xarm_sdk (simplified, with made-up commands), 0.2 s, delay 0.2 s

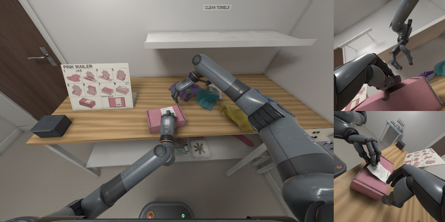R 645 -87 130, 0 0 -100, -15 99 0, 36, tips 17 21 124, 26 73 125, 6 73 124, -15 73 121. L 540 -26 99, 89 -13 -44, -45 -11 -88, 0, tips 17 -41 123, 24 -54 125, 6 -54 124, -13 -42 59. Base. Head 0 46. Camera 130 0 563, 70 0 -72, 0 -100 0
right.set_servo_cartesian([644.8, -86.6, 129.6, 179.8, 0.1, -171.3])
right.set_gripper_position(318)
right.move_thumb(17.1, 20.5, 123.7)
right.move_index(25.9, 72.6, 124.7)
right.move_middle(5.6, 73.1, 124.5)
right.move_ring(-14.9, 73.1, 120.8)
left.set_servo_cartesian([539.6, -26.5, 98.8, -116.4, -9.0, -93.6])
left.set_gripper_position(0)
left.move_thumb(17.0, -40.7, 123.5)
left.move_index(24.1, -54.0, 125.0)
left.move_middle(5.6, -53.7, 124.3)
left.move_ring(-13.4, -41.6, 59.0)
base.move(0.0, 0.0, 0.0)
head.move(0.0, 45.9)

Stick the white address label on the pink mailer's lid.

right.set_servo_cartesian([638.5, -72.2, 125.6, 179.9, 0.2, -171.4])
right.set_gripper_position(322)
right.move_thumb(17.1, 20.2, 123.8)
right.move_index(25.8, 73.1, 124.7)
right.move_middle(5.6, 73.0, 124.5)
right.move_ring(-15.2, 73.0, 120.9)
left.set_servo_cartesian([539.9, -26.3, 98.5, -116.5, -9.0, -93.6])
left.set_gripper_position(4)
left.move_thumb(17.9, -45.0, 122.3)
left.move_index(24.1, -49.9, 123.5)
left.move_middle(5.6, -52.1, 123.4)
left.move_ring(-13.5, -41.6, 59.1)
head.move(-0.1, 45.9)
